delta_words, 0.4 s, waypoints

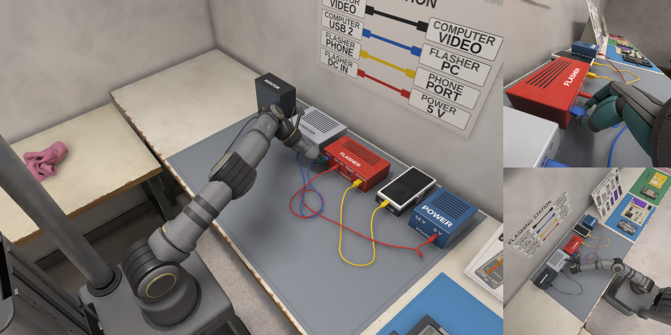R 143 756 773, 49 83 26, 46 0 -89, 3, tips 13 28 104, 13 51 105, 6 37 54. Base. Camera 796, -7 70 71, 99 11 0

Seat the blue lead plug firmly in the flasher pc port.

R right 3 near 1 ccw 4 close 3t504528486i506470484m500501498
